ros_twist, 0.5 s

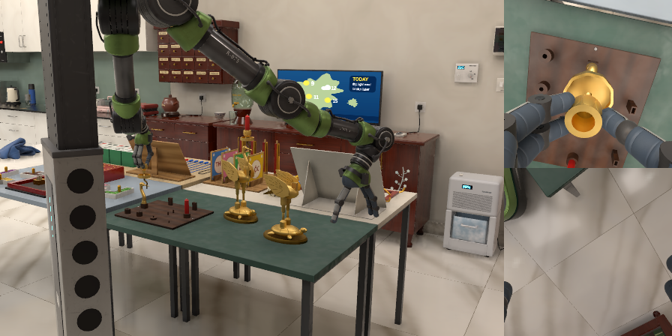R 629 -258 932, 0 0 -100, 100 0 0, 126, tips 0 -75 146, 12 74 147, -12 74 147. L 288 747 930, -4 -3 -100, 82 57 -5, 20, tips 0 17 145, 12 -19 146, -12 -20 146. Base. Camera -312 -1371 1377, 46 86 -21, 88 -47 1

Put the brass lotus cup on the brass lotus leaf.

right_twist: {linear: {x: 0.000, y: 0.000, z: 0.000}, angular: {x: 0.00, y: 0.00, z: 0.00}}
right_gripper: {position: 0.126}
right_thumb: {thumb_x: 0.000, thumb_y: 0.000, thumb_z: 0.000}
right_index: {index_x: 0.000, index_y: 0.000, index_z: 0.000}
right_middle: {middle_x: 0.000, middle_y: 0.000, middle_z: 0.000}
left_twist: {linear: {x: 0.002, y: 0.004, z: -0.006}, angular: {x: -0.04, y: 0.02, z: 0.00}}
left_gripper: {position: 0.005}
left_thumb: {thumb_x: 0.000, thumb_y: 0.000, thumb_z: 0.000}
left_index: {index_x: 0.000, index_y: 0.000, index_z: 0.000}
left_middle: {middle_x: 0.000, middle_y: 0.000, middle_z: 0.000}
cmd_vel: {linear: {x: 0.000, y: 0.000}, angular: {z: 0.000}}
